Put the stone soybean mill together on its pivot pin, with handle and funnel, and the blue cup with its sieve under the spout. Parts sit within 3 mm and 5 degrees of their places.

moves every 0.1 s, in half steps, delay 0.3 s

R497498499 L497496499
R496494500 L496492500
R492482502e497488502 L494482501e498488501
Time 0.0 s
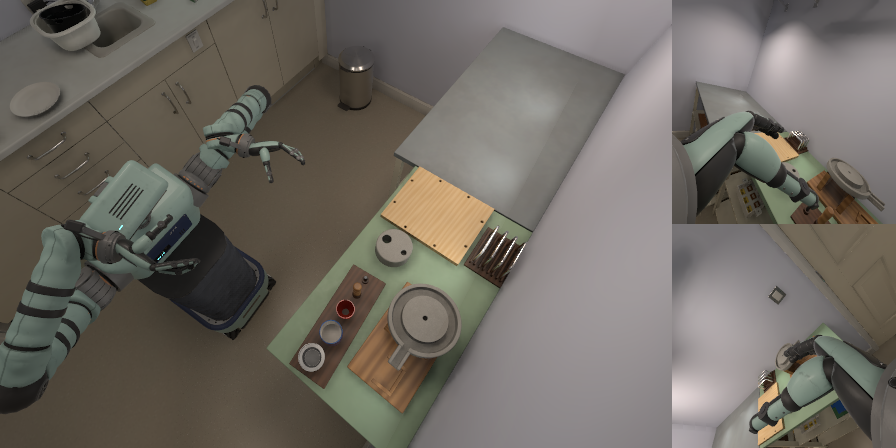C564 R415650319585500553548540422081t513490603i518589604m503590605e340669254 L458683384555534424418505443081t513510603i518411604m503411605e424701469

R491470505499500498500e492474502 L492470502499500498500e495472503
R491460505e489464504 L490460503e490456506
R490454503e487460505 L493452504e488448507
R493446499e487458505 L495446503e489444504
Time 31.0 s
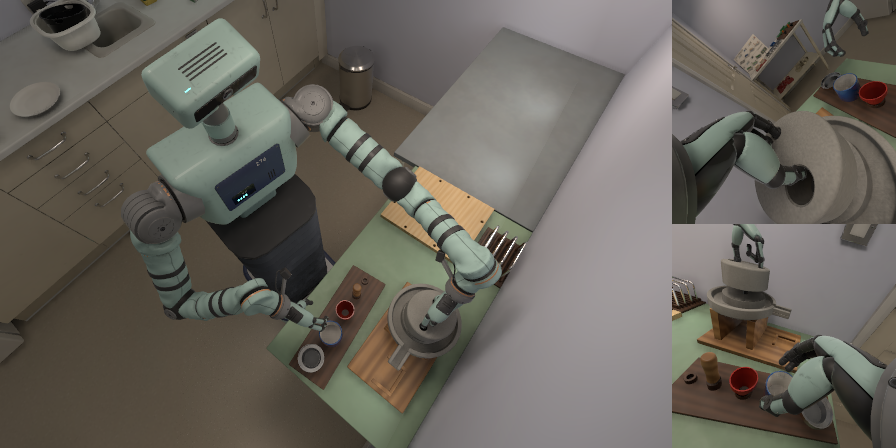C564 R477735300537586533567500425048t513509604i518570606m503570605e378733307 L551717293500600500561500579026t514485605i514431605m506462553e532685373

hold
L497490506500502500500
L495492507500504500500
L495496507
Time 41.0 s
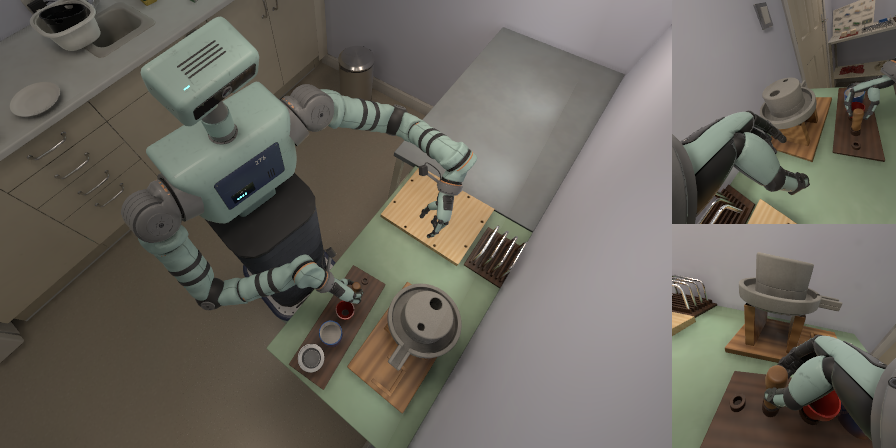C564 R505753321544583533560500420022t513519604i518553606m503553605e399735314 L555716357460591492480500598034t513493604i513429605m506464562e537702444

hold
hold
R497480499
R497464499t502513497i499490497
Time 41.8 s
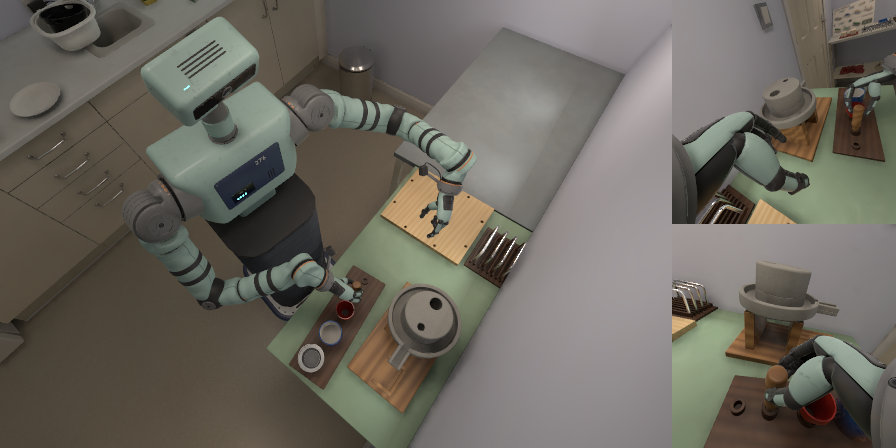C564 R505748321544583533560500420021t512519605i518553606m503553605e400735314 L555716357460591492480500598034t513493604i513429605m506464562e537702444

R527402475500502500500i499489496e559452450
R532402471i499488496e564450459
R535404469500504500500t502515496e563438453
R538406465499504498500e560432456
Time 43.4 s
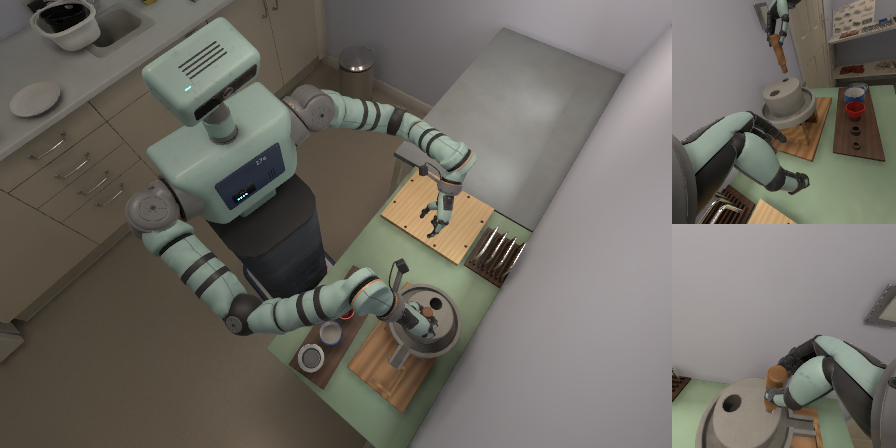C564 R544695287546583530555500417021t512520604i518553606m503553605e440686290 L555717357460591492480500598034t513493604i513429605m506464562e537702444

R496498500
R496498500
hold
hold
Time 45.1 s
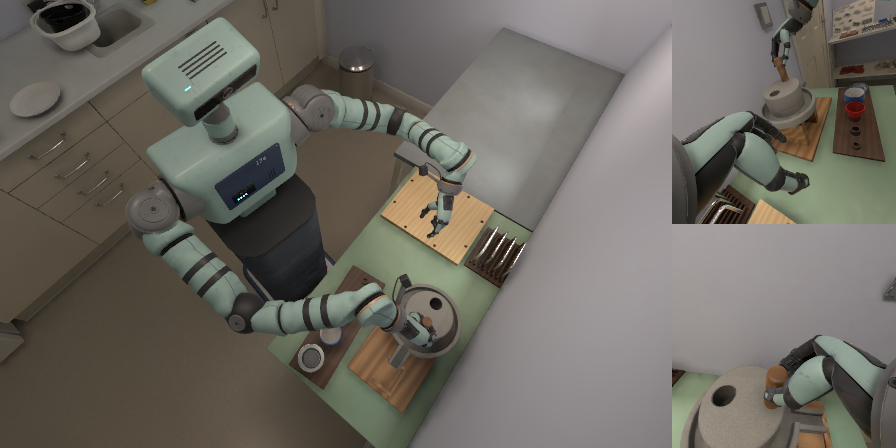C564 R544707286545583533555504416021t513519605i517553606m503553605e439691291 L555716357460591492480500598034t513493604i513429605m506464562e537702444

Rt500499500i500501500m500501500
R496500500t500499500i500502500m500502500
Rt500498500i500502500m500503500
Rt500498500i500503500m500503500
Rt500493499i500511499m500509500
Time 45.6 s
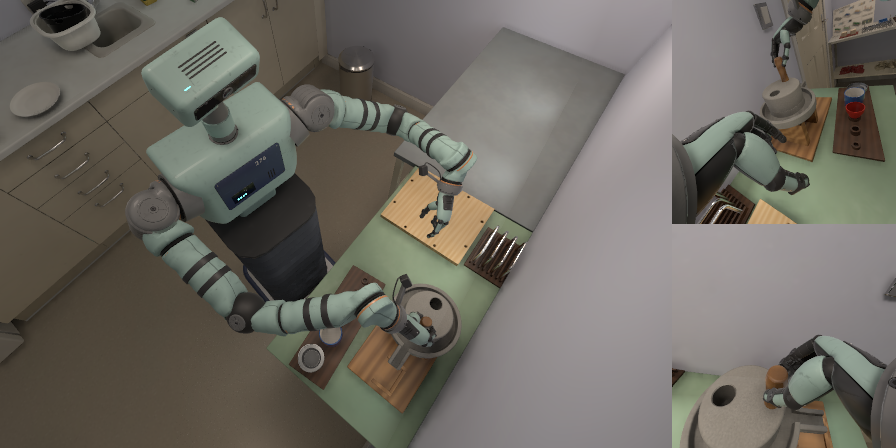C564 R545707286545583533555504416024t513517605i517554606m503553605e440691291 L555716357460591492480500598034t513493604i513429605m506464562e537702444

Rt500489499i500515499m500514500
Rt500486499i500517499m500517500
R497494502t500484500i500516499m500518500
Rt500485500i500515500m500516500
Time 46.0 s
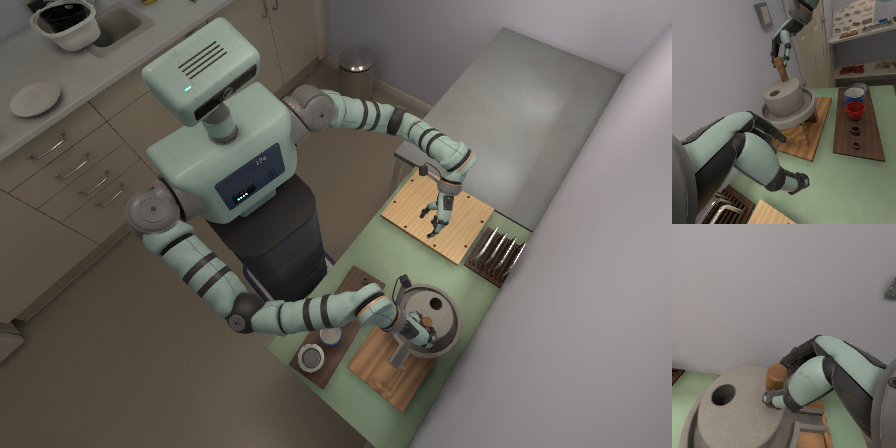C564 R544707286544583533555504416031t513515605i517559606m503558605e439691291 L555716357460591492480500598034t513493604i513429605m506464562e537702444

R496496500t500492500
Rt500498500
hold
hold
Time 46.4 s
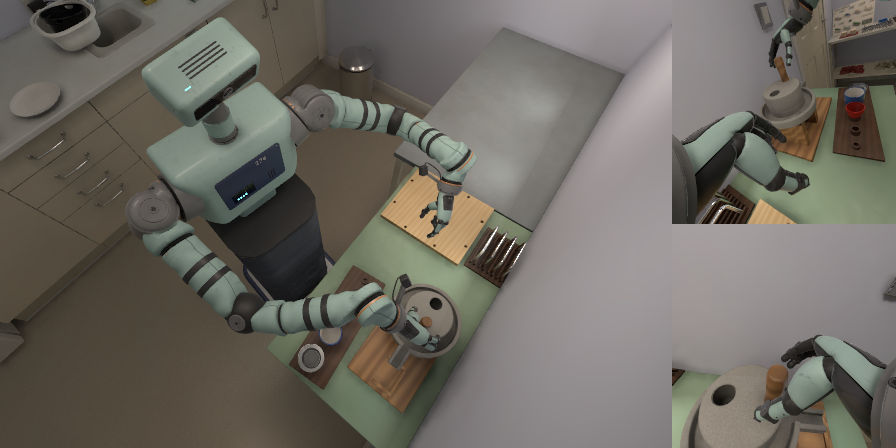C564 R544707287544583533555504416076t513494604i517584606m503582605e439691291 L555716357460591492480500598034t513493604i513429605m506464562e537702444

hold
R492486498
R483472491
R476460486
R470452483
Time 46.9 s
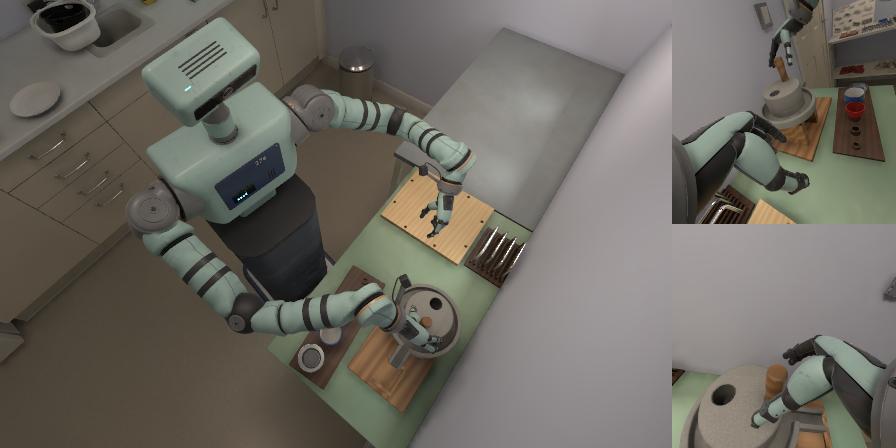C564 R544707286544583533555504416079t513494605i517585606m503584605e439691291 L555716357460591492480500598034t513493604i513429605m506464562e537702444

R453460490
R429478504500498500500
R414504514500496500500
R410530524500496500500e425550478
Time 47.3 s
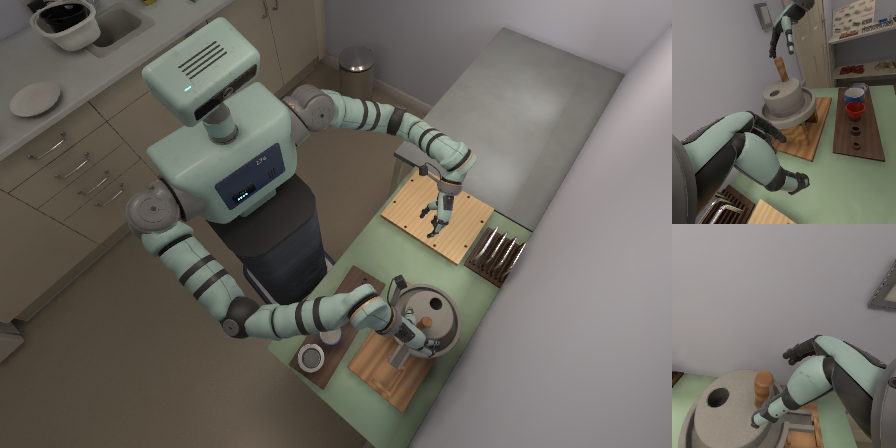C564 R540700283545583533555504416079t513494605i517585606m503584605e437689288 L555716357460591492480500598034t513493604i513429605m506464562e537702444

R413550529500494500500
R418562530500494500500
R425572529500494500500
R431578528500494500500
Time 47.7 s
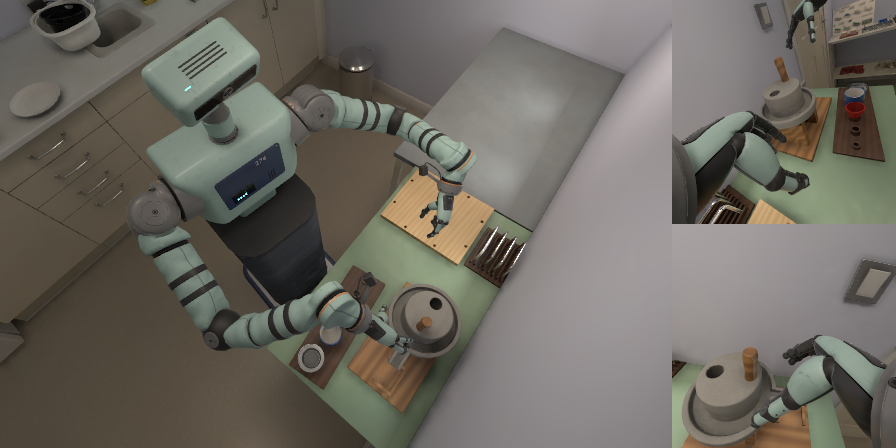C564 R521702287545583533556503417079t513494605i517585606m503585605e419700282 L555716357460591492480500598034t513493604i513429605m506464562e537702444

R437582527500494500500
R440584525500494500500
R443586525499494498500
R450590526499494498500
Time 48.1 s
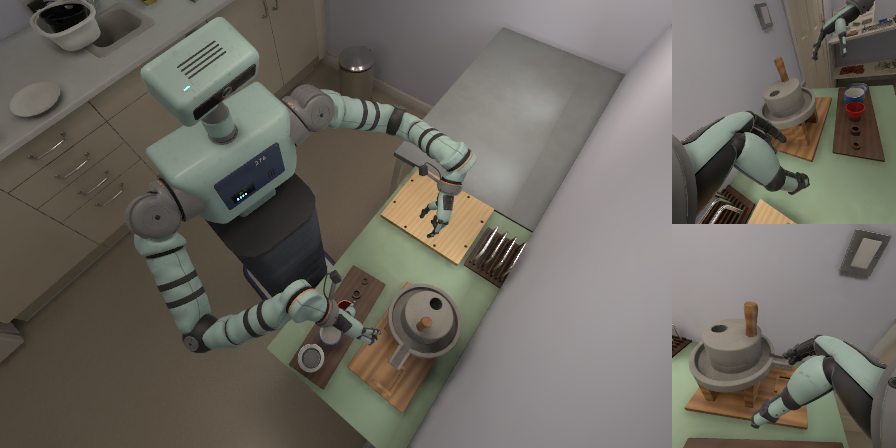C564 R505718293544583534559501420079t513494605i517585606m503585605e402713284 L555716357460591492480500598034t513493604i513429605m506464562e537702444

R459588525
R467582523500498500500
R479568519500498500500
R490550515e486512515
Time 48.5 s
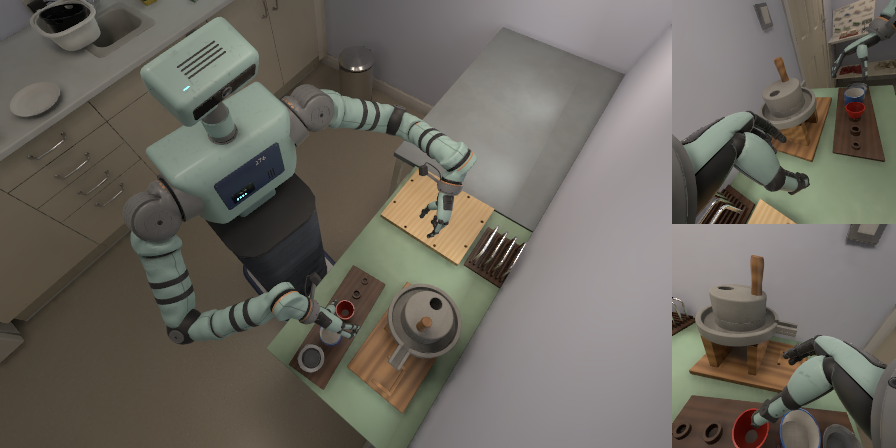C564 R495735298544583535562500422079t513494605i517585606m503585605e390721290 L555716357460591492480500598034t513493604i513429605m506464562e537702444

R496530509
R499510505
hold
hold
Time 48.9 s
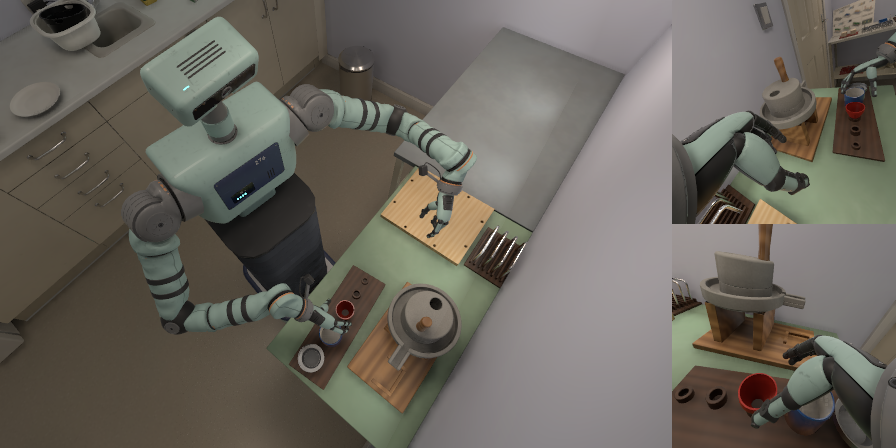C564 R491752302543583536563500423079t513494605i517585606m503585605e383726296 L555716357460591492480500598034t513493604i513429605m506464562e537702444

hold
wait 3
R499498498
hold
hold
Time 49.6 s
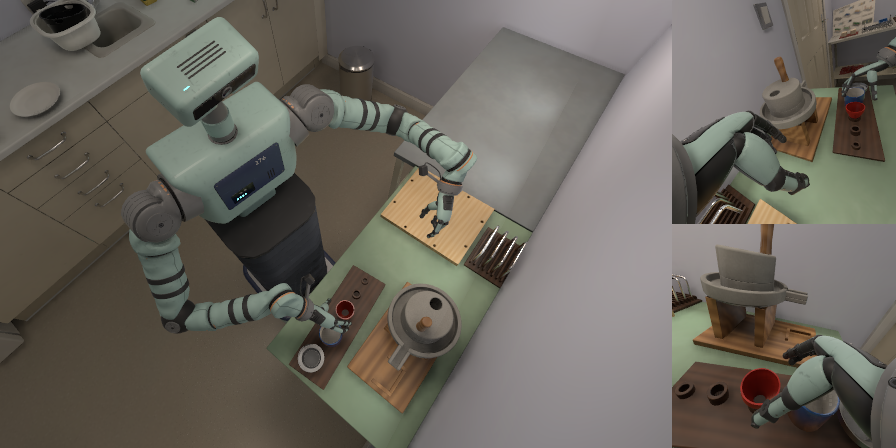C564 R491752303543583536563500423079t513494605i517585606m503585605e383726296 L555716357460591492480500598034t513493604i513429605m506464562e537702444

hold
R506512506t500504500i501497500m500496500
R513526511497500499500
R515526514t500504500i500497500
R511522512t500501500i500501500
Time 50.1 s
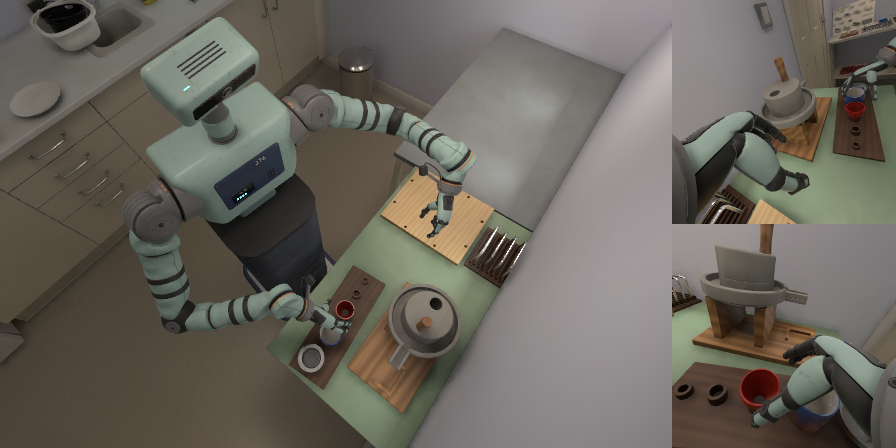C564 R491753302543583536563500423078t513494605i517585606m503584605e384727297 L555716357460591492480500598034t513493604i513429605m506464562e537702444

R510520510t500506501i500497501m500497500
R508518509500500500500t500499500i500501500m501500500
Rt500504500i500498500m500499500
R498500501t500509500i500495500m500497500
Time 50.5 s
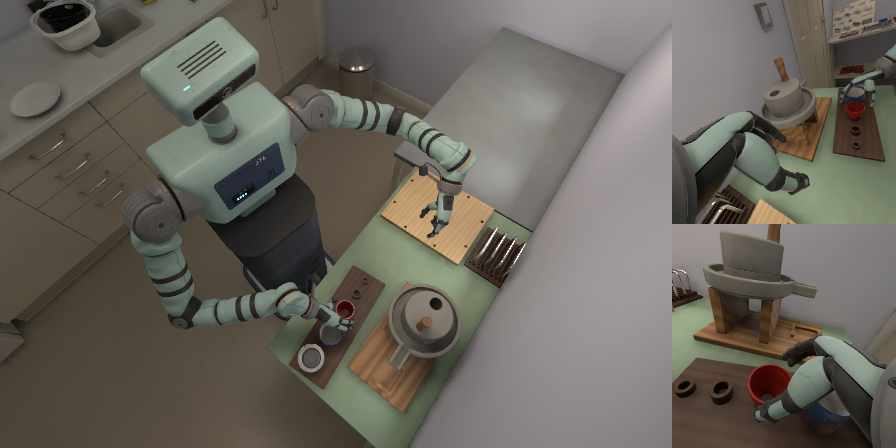C564 R495759305543583535563499423071t513498605i518582606m503581605e387729300 L555716357460591492480500598034t513493604i513429605m506464562e537702444

Rt500513501i500492501m500496500
Rt500495499i500501499m500501500
Rt500490499m500503500
Rt500493499i500506499m500496500
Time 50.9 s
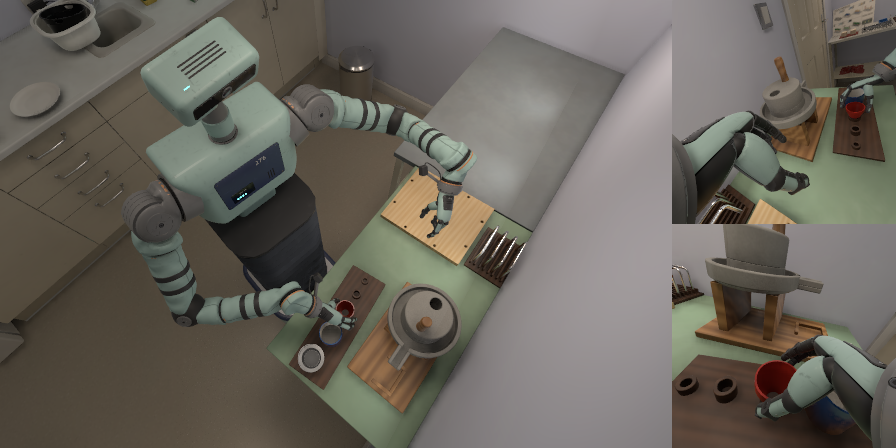C564 R496761306543583535563500423060t513505605i518577606m503578605e388730301 L555716357460591492480500598034t513493604i513429605m506464562e537702444

Rt500497500m500495500
Rt500499500m500495500
Rm500495500
Rt500499500m500495500
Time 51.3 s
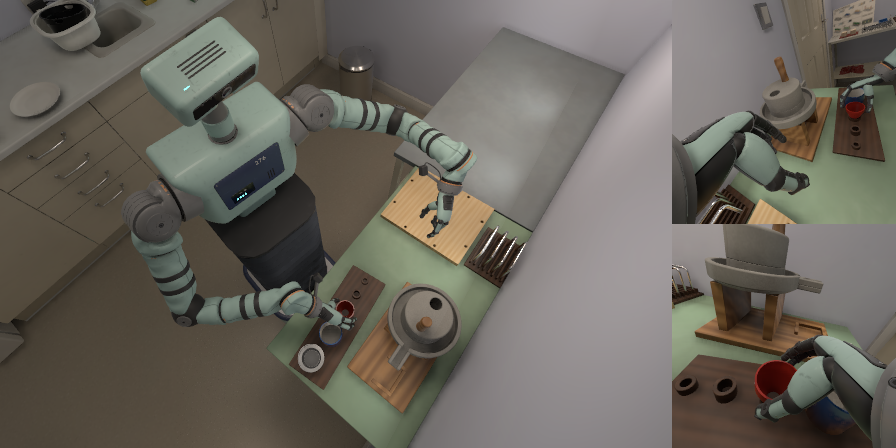C564 R496761306543583535563500423067t513500605i518580605m503578605e388730301 L555716357460591492480500598034t513493604i513429605m506464562e537702444

Rm500495500
Rt500499500m500495500
Rt500499500m500495500
Rm500495500
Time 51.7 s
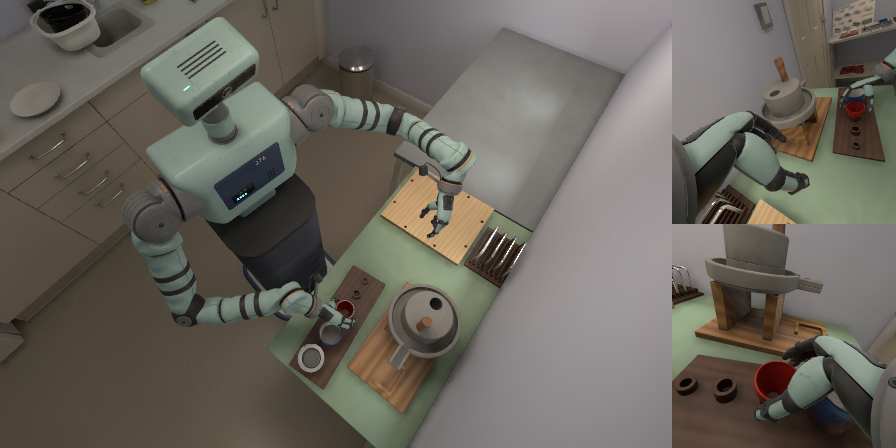C564 R496761306543583535563500423065t513498605i518582605m503570605e388730301 L555716357460591492480500598034t513493604i513429605m506464562e537702444

Rt500499500m500495500
Rm500495500
Rt500503500i500498500m500499499
Rt500508501i500495501m500499499
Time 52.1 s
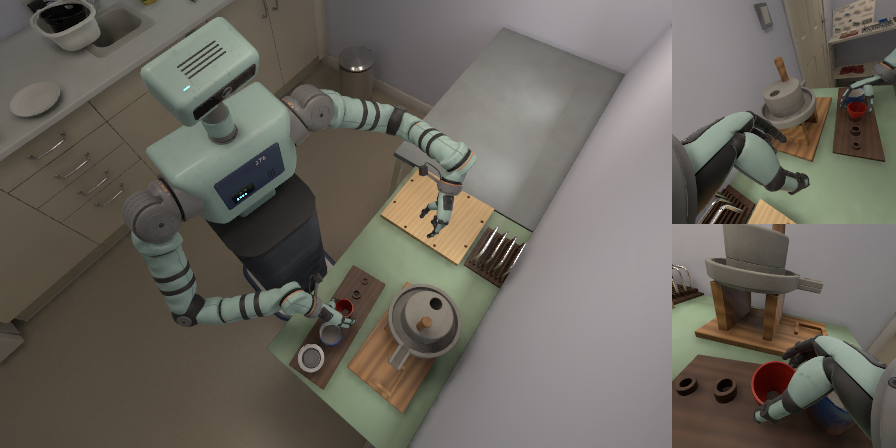C564 R496761306543583535563500423064t513497605i518582605m503565605e388730301 L555716357460591492480500598034t513493604i513429605m506464562e537702444

Rt500509501i500495501m500498499
Ri500496500m500496499
Rt500505500i500498500m500495499
Ri500499500m500494499
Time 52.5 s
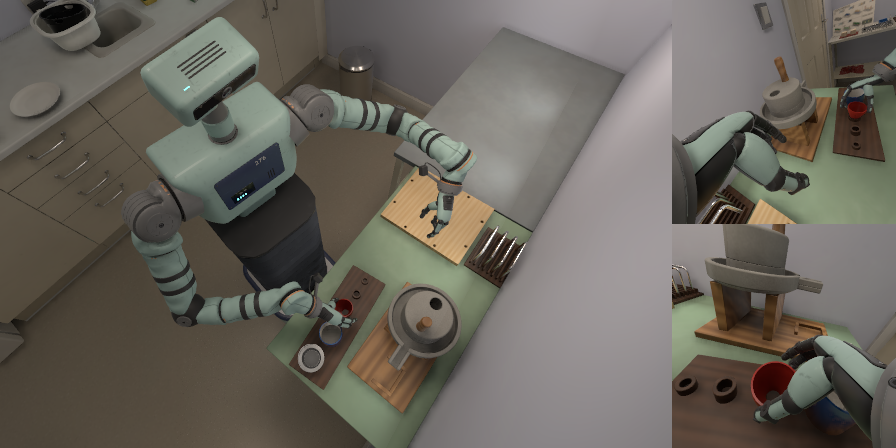C564 R496761306543583535563499423061t513499605i518580606m503564605e387730301 L555716357460591492480500598034t513493604i513429605m506464562e537702444

Ri500499500
Rt499505500
Ri500498500
Rt499507501m501494499
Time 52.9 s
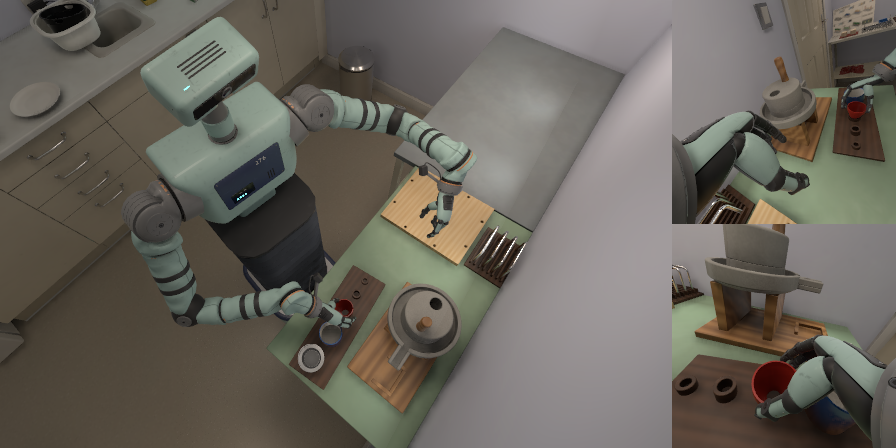C564 R496761306543583535563500423057t513501605i518576606m503565605e388730301 L555716357460591492480500598034t513493604i513429605m506464562e537702444

hold
hold
hold
hold
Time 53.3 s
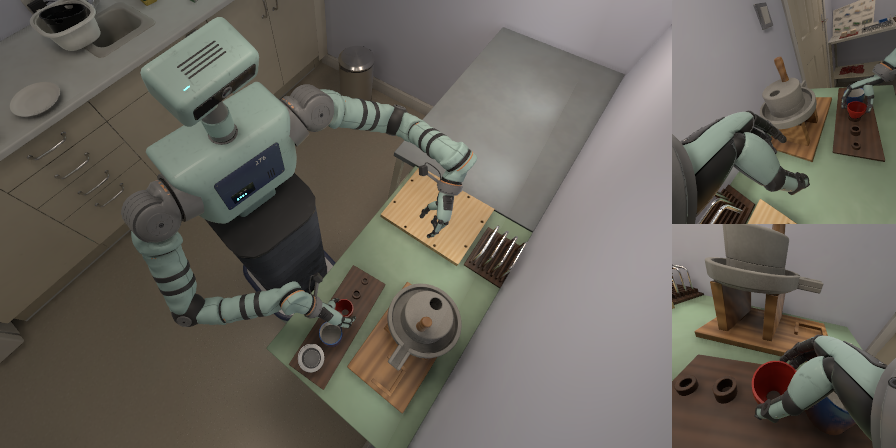C564 R496761306543583535563500423056t513501605i518574606m503564605e388730301 L555716357460591492480500598034t513493604i513429605m506464562e537702444

R497482499
R498464501
R501448502
R505434501e518486478
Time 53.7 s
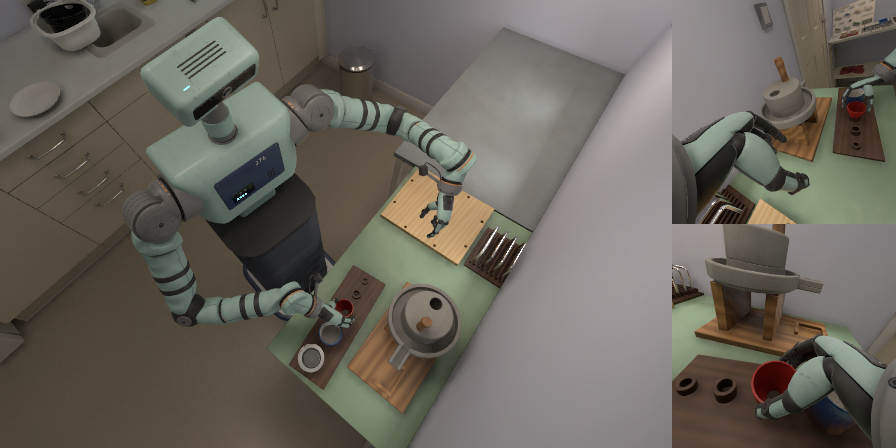C564 R496760306543583535563499423056t513501605i518574606m504565606e388730301 L555716357460591492480500598034t513493604i513429605m506464562e537702444

R514418504501498502500
R524406505504498502500
R534404504504498502500
R543406503504496502500
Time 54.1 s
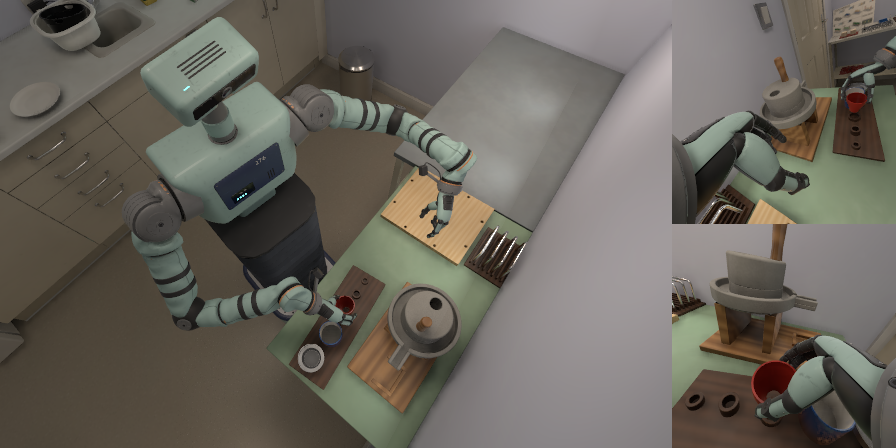C564 R497749306543583535563500423056t513501605i518574606m504565606e390728298 L555716357460591492480500598034t513493604i513429605m506464562e537702444

R550410504504496502500
R557412502504498502500
R562416499504498502500e582442483
R565422497503496501500
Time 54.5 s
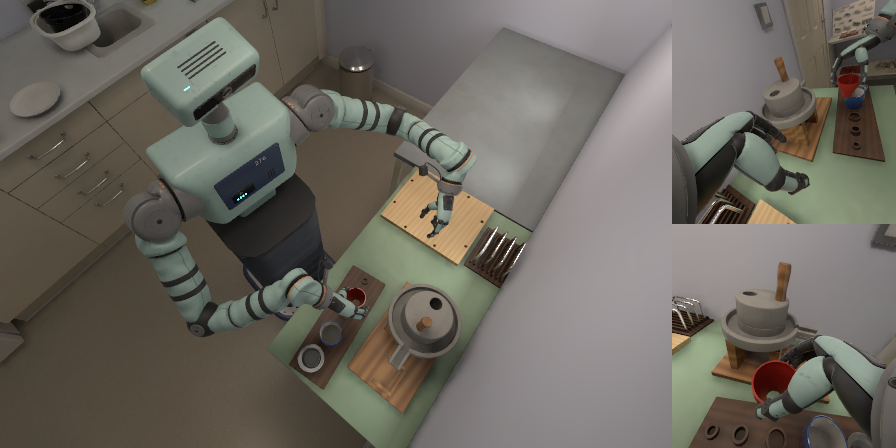C564 R506729307540583538565503424056t513501605i518574606m504565606e403722294 L555716357460591492480500598034t513493604i513429605m506464562e537702444

R570428494503498501500
R576434491504498502500
R582442490504496502500e574422501
R587452487504498500500e567412501
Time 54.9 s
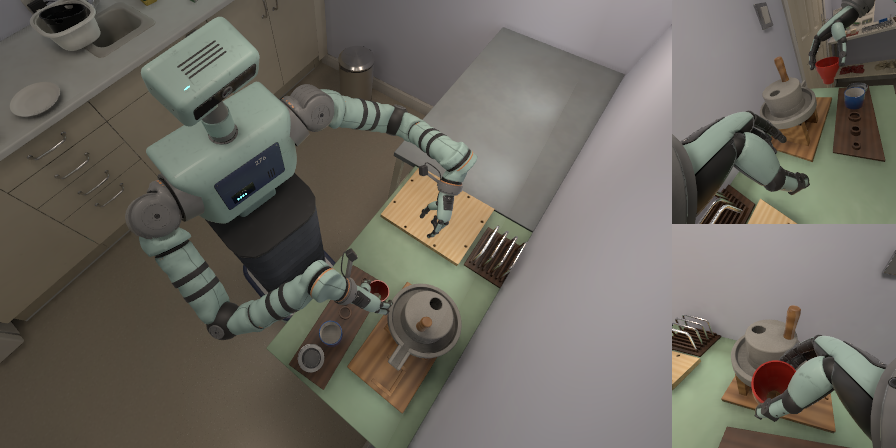C564 R520711307538583542567507426056t513501605i518574606m504565606e421710290 L555716357460591492480500598034t513493604i513429605m506464562e537702444

R591464483504498500500e565406509
R589478479e565416530
R579504478502500499500
R564526482
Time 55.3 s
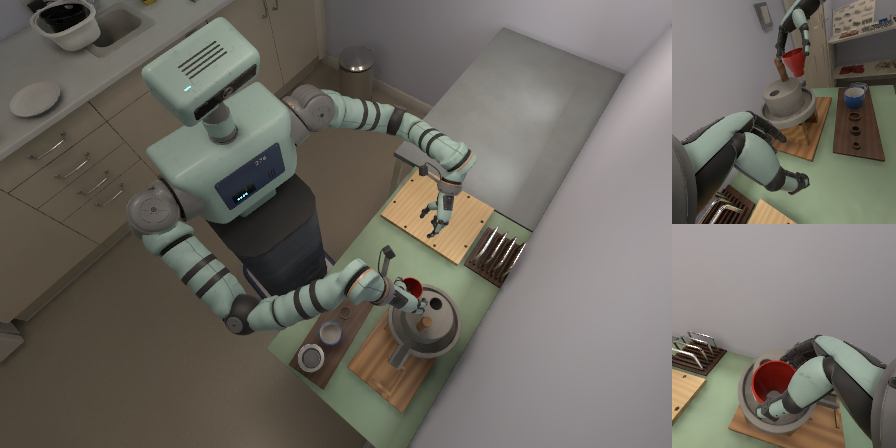C564 R542700304534582546569512428056t513501605i518574606m504565606e441687292 L555716357460591492480500598034t513493604i513429605m506464562e537702444

R535536489
R512532493
R499520494
hold
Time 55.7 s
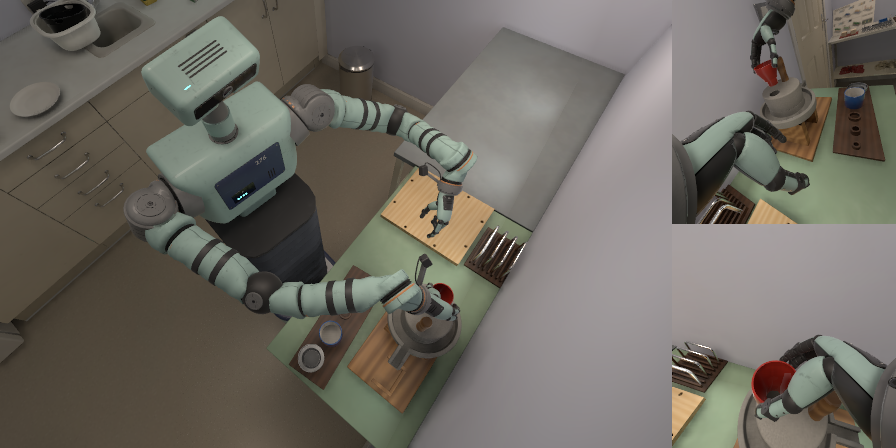C564 R557704301533582548569514429056t513501605i518574606m504565606e452678301 L555717357460591492480500598034t513493604i513429605m506464562e537702444

hold
hold
hold
R497496502
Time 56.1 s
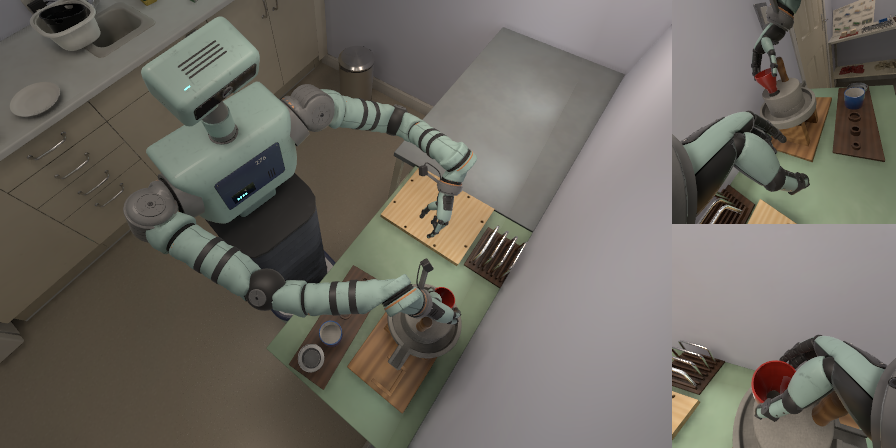C564 R557707300534582547569513429056t513501605i518574606m504565606e452679302 L555716357460591492480500598034t513493604i513429605m506464562e537702444

hold
R494496501
hold
hold
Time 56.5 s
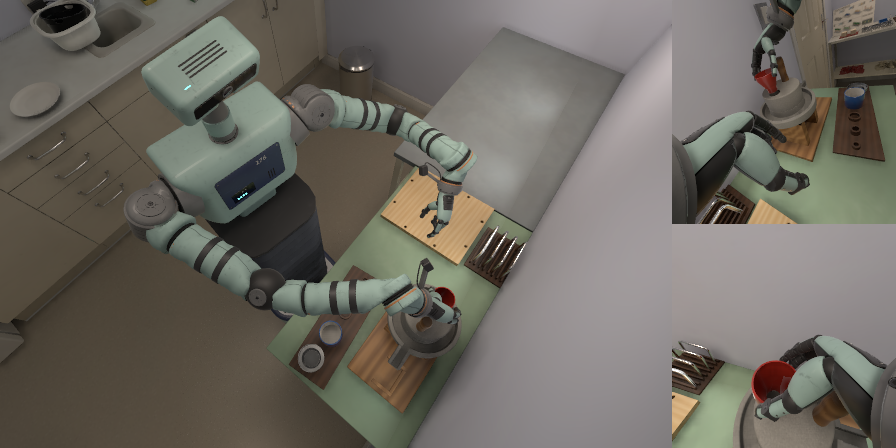C564 R557707300534582547569512429056t513501605i518574606m504565606e452679302 L555716357460591492480500598034t513493604i513429605m506464562e537702444

hold
R495502503497500499500
R492510502495500499500
R494516501496500498500
R496518500
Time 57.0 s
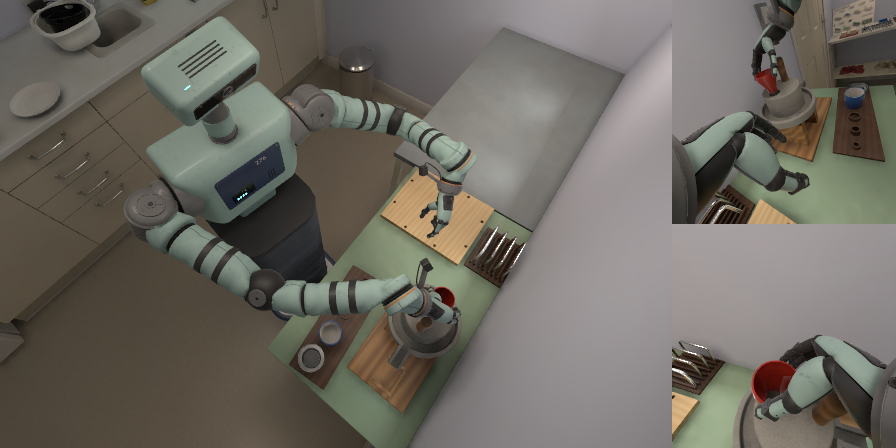C564 R557707300534582547569512428056t513501605i518574606m504565606e452680302 L555716357460591492480500598034t513493604i513429605m506464562e537702444

R496518500
R496516500
R496508500
hold
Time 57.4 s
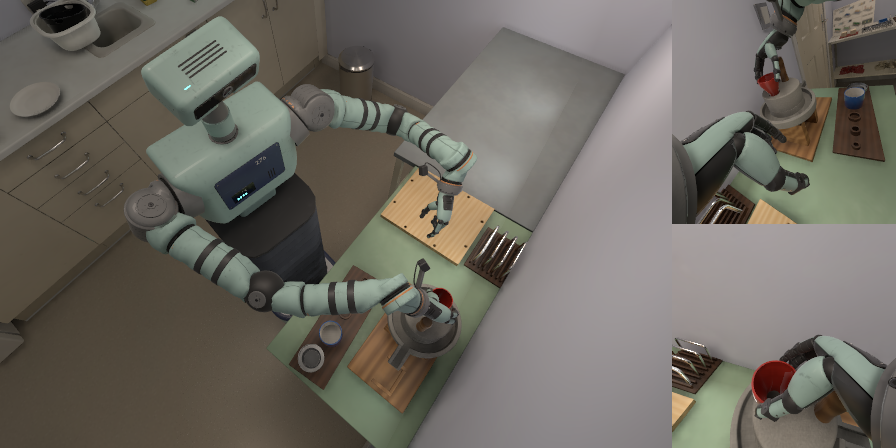C564 R557711300535582545569510428056t513501605i518574606m504565606e451683302 L555716357460591492480500598034t513493604i513429605m506464562e537702444

hold
R496498500t500503500m500496499
Rt500499500m500499500
Ri500501500m500501500
Rt500499500i500502500m500502500
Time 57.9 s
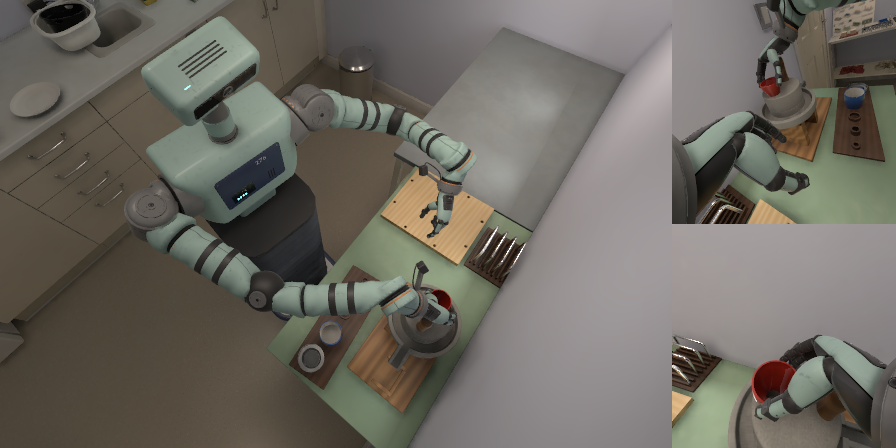C564 R557713300535582545569510428056t513500605i518574606m504565606e451683302 L555716357460591492480500598034t513493604i513429605m506464562e537702444

Rt500498500i500503500m500503500
Rt500497500i500504500m500503500
Rt500493499i500508500m500512500
Rt500493499i500510499m500520500
Ri500508498m500519499
Rt500497499i500505498
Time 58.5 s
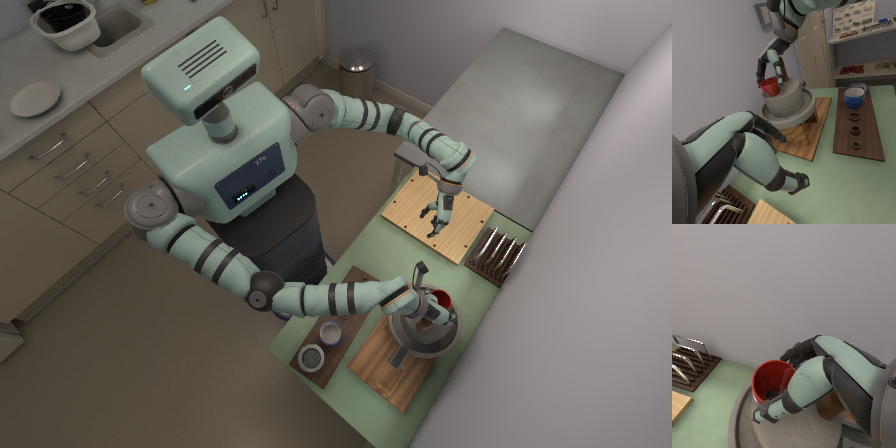C564 R557714300535582545569510428068t513495605i518580606m504571606e451683302 L555716357460591492480500598034t513493604i513429605m506464562e537702444

R492490498
R487474489
R479458480
R468440468
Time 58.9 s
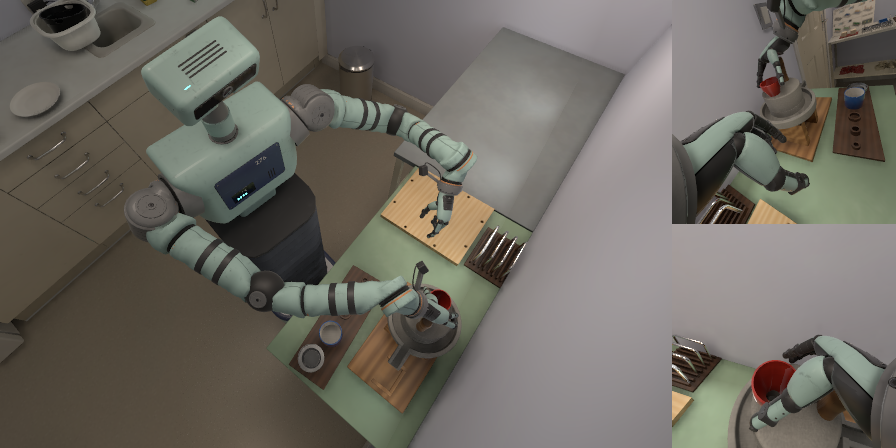C564 R556713300535582545569510428081t513490603i518585605m504589605e450683301 L555716357460591492480500598034t513493604i513429605m506464562e537702444

R457430460500502500500
R442426455498506501500
R428434454497510499500e451494443
R413454457497512499500
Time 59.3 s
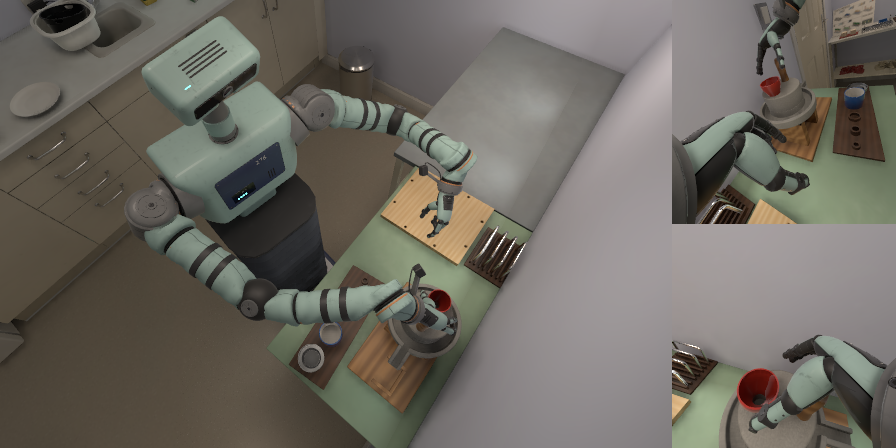C564 R551701294535582544568510428081t513490603i518585605m504590605e446682294 L555716357460591492480500598034t513493604i513429605m506464562e537702444

R404480465497512499500
R397508473497512499500
R398530482498512501500
R403548491498512501500
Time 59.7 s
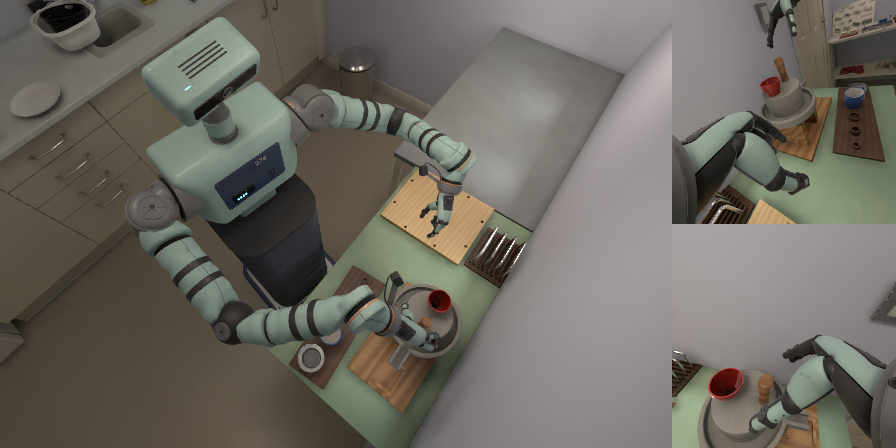C564 R533692284540583539562507421081t513490603i518586605m504590605e432684282 L555716357460591492480500598034t513493604i513429605m506464562e537702444

R408560497498514501500
R414568503498514501500
R418572505498512501500
R422576508498512501500
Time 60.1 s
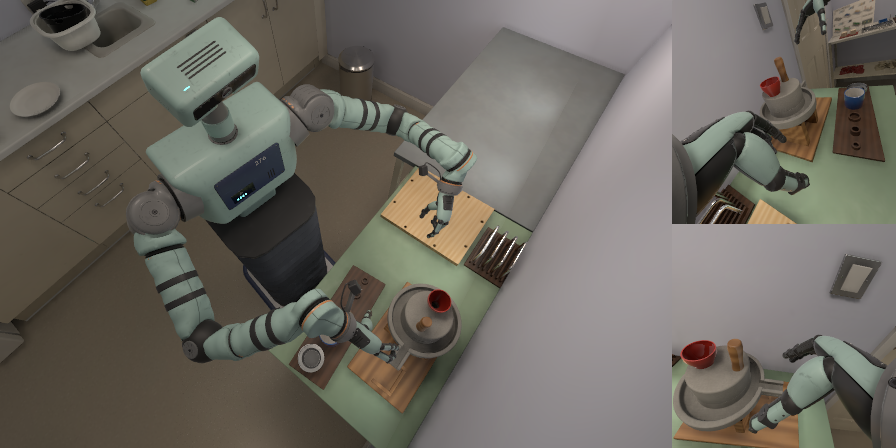C564 R515700281544583533554505416081t513490603i518586605m504590605e417692277 L555716357460591492480500598034t513493604i513429605m506464562e537702444

R425580510498514501500
R429584513496514500500
R433586515496512500500
R437586515498512501500
